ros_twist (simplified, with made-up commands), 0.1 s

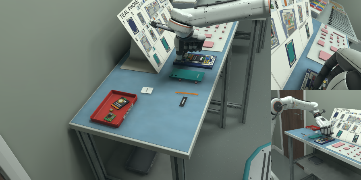R 641 -16 21, 17 -1 -99, -9 -100 0, 0, tips 24 51 155, 26 81 157, 9 63 91, -14 60 82, -31 58 74. Base. Camera 300 976 710, 41 -66 -63, -90 -41 -15

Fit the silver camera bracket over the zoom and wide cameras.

twist: {linear: {x: -0.001, y: -0.002, z: -0.024}, angular: {x: 0.00, y: 0.00, z: -0.04}}
gripper: {position: 0.000}
thumb: {thumb_x: 0.000, thumb_y: 0.000, thumb_z: 0.000}
index: {index_x: 0.000, index_y: 0.000, index_z: 0.000}
middle: {middle_x: 0.000, middle_y: 0.000, middle_z: 0.000}
ring: {ring_x: 0.000, ring_y: 0.000, ring_z: 0.000}
little: {little_x: 0.000, little_y: 0.000, little_z: 0.000}
cmd_vel: {linear: {x: 0.000, y: 0.000}, angular: {z: 0.00}}
